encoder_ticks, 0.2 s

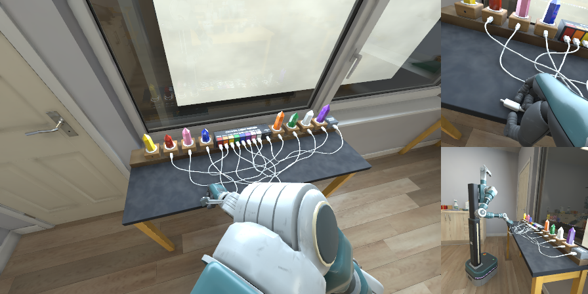R joints -43 9 16 125 3 -42 59, 304 -292 -3, 34 27 -90, 63 -77 1, 9, tips 18 30 107, 18 64 108, 6 44 74, -10 40 66, -21 39 60. Torso joints 774. Base. Head -58 48. Camera 91 -70 694, 36 -56 -74, -84 -54 0
1564,2151,2225,3467,2078,1574,2719,9,18,30,107,18,64,108,6,44,74,-10,40,66,-21,39,60,774,0,0,2048,1393,2595

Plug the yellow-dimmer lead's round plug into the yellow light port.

1570,2137,2227,3467,2064,1568,2727,2,17,35,107,19,59,108,6,44,75,-10,40,67,-21,39,60,775,0,0,2048,1393,2595
